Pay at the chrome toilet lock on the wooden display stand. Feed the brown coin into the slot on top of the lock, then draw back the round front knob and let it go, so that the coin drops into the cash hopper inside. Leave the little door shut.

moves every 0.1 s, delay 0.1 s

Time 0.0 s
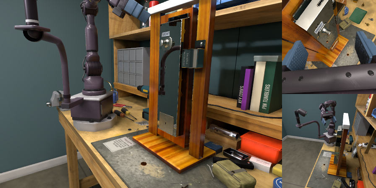C512 R502464404582555481475504403094e434437483

hold
R498508497501501502500
R495520493503503504496
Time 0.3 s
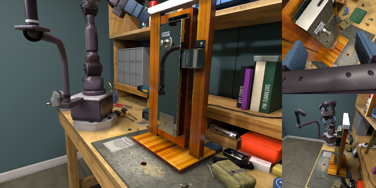C512 R502464404581555481475504403094e434437483

R494535489505506507500
R494547486506508510500
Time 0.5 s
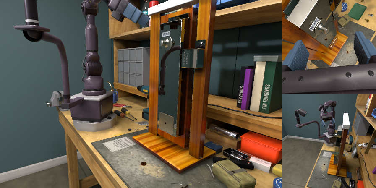C512 R501469402579558480472505404090e435437482

R495555485507509512500
R497556485508510512495
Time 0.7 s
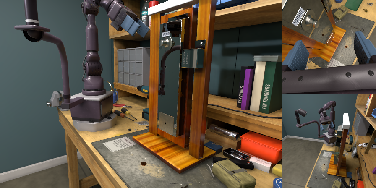C512 R500480398572566478465507406090e436437479

R499556485508509512500
R500556485507509512500
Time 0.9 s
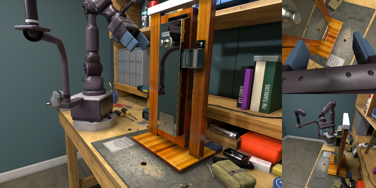C512 R499492395564573478458509410085e439438475

R501556486507509512500
R502556487507510511496
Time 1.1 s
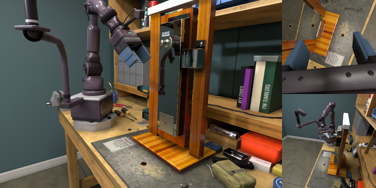C512 R499505392556580478451510413085e443439469

R503555488507510511500
R504555488507509512500
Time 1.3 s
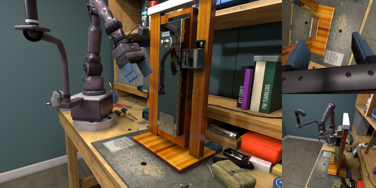C512 R500517389548585478444510418081e447441463

R504555488508509512500
R504555490508509512496
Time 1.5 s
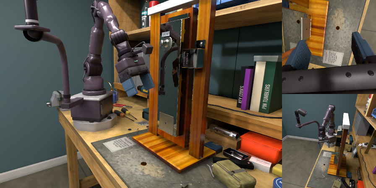C512 R501529387538590480438509422081e454445456

R505555491507509511500
R505555491507509511497
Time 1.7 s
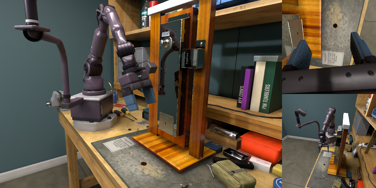C512 R502541385529594484432508427077e461450451

R504556492507510512500e533538477
R504555494507510512500
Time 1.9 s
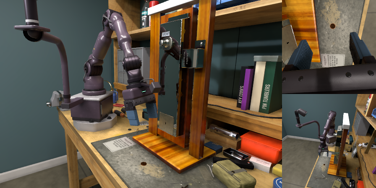C512 R503553383520597487427506432074e469458445

R504551496506508510500
R503544498505506508496
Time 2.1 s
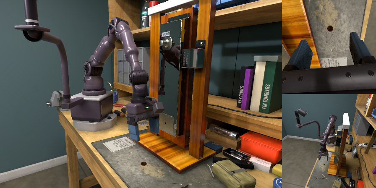C512 R504564381510599491422503438074e476467441

R501534499503504505500
R501524499
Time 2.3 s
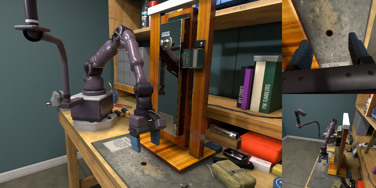C512 R504573381504600494419500441070e481475438

R501513500
R500505500
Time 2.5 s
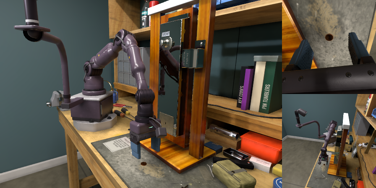C512 R504578381503600495419500442070e482479437

hold
hold
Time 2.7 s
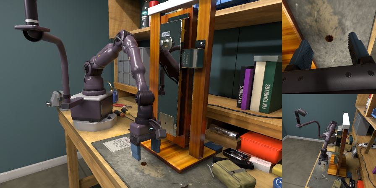C512 R504578381504600494419500442070e483480436

R501501500500500500481
R501510502
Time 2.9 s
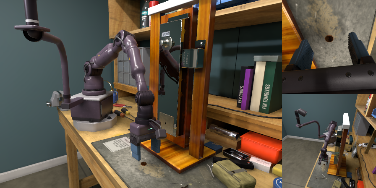C512 R504578381504600494419500442067e483480436

R501519503500500500480
R500523503
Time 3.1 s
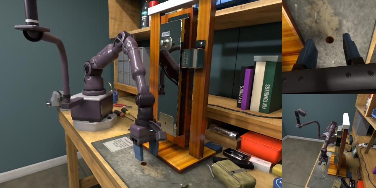C512 R505581381504600494419500442041e483481436

R500521501
R500516501
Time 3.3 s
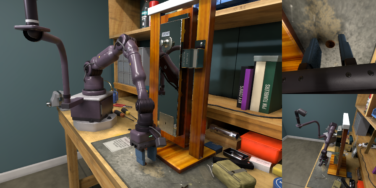C512 R505586382504600494419500442036e484484435

R500511500
hold
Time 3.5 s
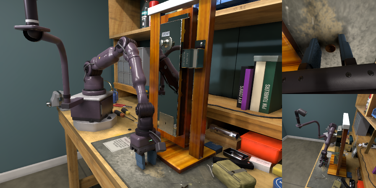C512 R505589382504600494419500442036e484487434

R500502500
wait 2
R500502500500500500494
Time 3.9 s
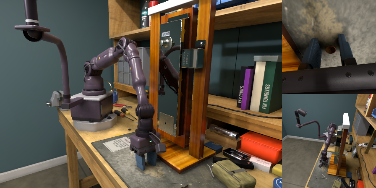C512 R505590382504600495419500442036e484487434

hold
R500502500500500500494
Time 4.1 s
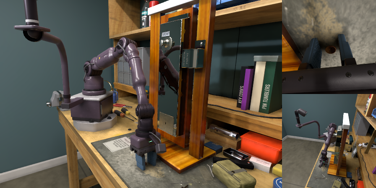C512 R505590382504600495419500442030e484487434

R500502500500500500494
hold
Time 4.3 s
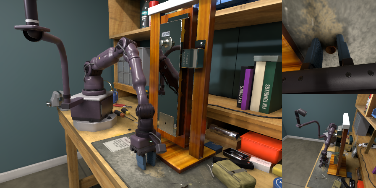C512 R505590382504600495419500442025e484488434

R500502500499500499494
hold
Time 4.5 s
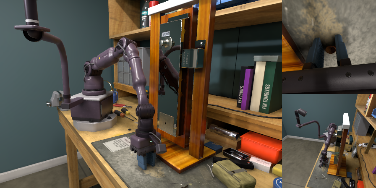C512 R505590382504600495419500442021e484488434

R499502500500500500494
hold
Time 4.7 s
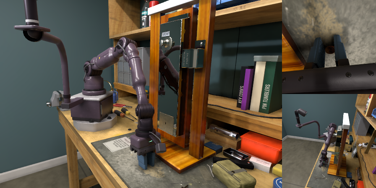C512 R505590382504600494419500442020e484487434

R499502500500500500494
R500497500500499499500
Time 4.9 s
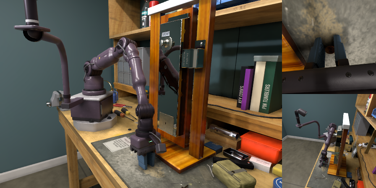C512 R505590382504600495419500441020e484487434

R500489500499498497500
R501477500499496494500
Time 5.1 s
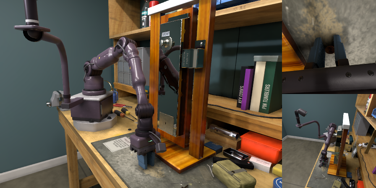C512 R505589382505600494420501441020e484487434

R502467500498492489500
R503461499497490485500
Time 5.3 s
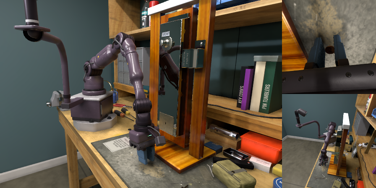C512 R505583382511599494422505438020e482483434

R504460499497489484500
R504460500498488484500e459472495
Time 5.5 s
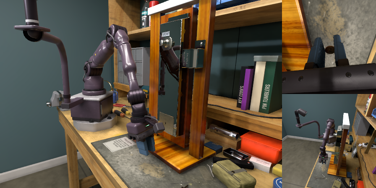C512 R506574382523597492428512432020e475475433

R503460500498488484500
R503460500498489484500e467479501
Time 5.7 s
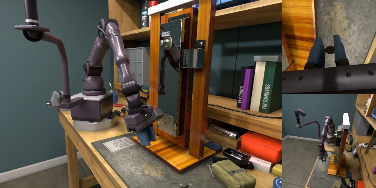C512 R507566382535593494436519425020e466469432

R503460500498489484500e477482505
R503460500497488484500e482485507
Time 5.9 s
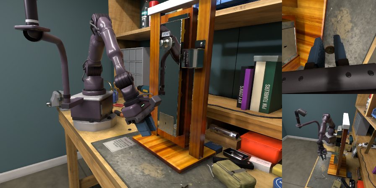C512 R507557382546589495445525420020e459464432

R504460501497488484500e486487508
R504460501497488484500e490489508
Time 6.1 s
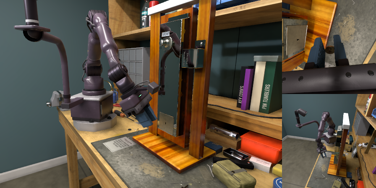C512 R508549382557582498456529415020e455461433

R503460500497489485500e493491508
R503459501497489484500e496492507
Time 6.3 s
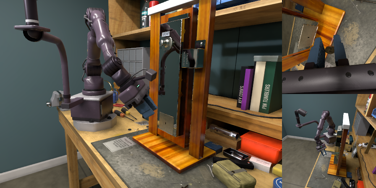C512 R509540382566575502467531411020e452458435

R502459501497489484500e498494506
R503460502498488484500e500496505
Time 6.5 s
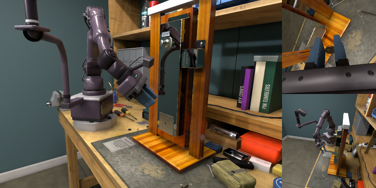C512 R509531382574567506478533408020e451456437

R503459502498488484500e502498504
R503459502497489484500e503499503
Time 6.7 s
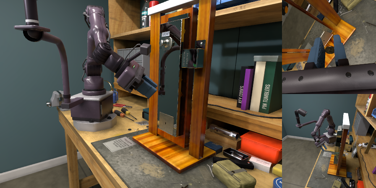C512 R510522383581558512490533406020e451455438

R502459501497489484500e504500501
R503459502498488484500e505502500
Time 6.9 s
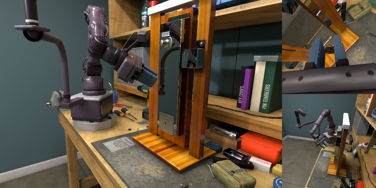C512 R510513383586548517501531405020e452455439

R502460502498488484500e506503498
R502460503497489484500e507504498
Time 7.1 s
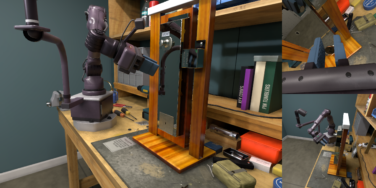C512 R511504383589538524513529405020e453455439

R502459503497489484500e506504497
R503458503497489484500
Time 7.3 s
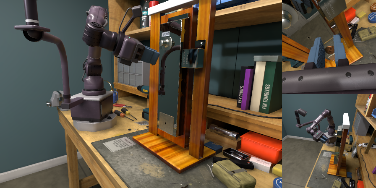C512 R511496384591528531524525406020e454456439

R502459502498489484500
R501459502498489484500
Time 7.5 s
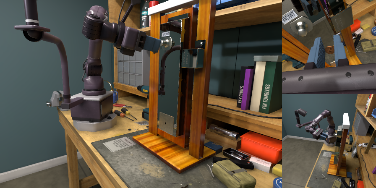C512 R512487385591518538535519408020e455457438

R501459503497488484500
R502462504497489485500
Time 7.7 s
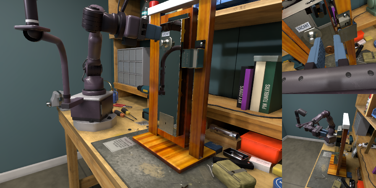C512 R512478385589508546544513411020e454458436

R502467503498491487500
R501474502499493490500
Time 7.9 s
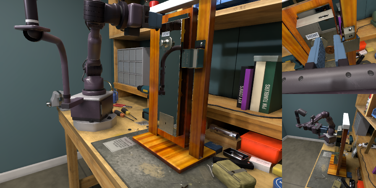C512 R512470386585500553552506415020e453460434

R500482501499495493500
R500490501500497496500
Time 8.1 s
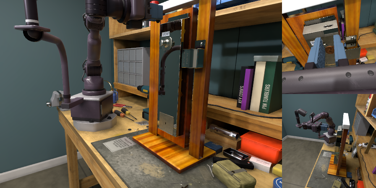C512 R512465386582495557557502418020e453461432

R501496501500499498500
hold
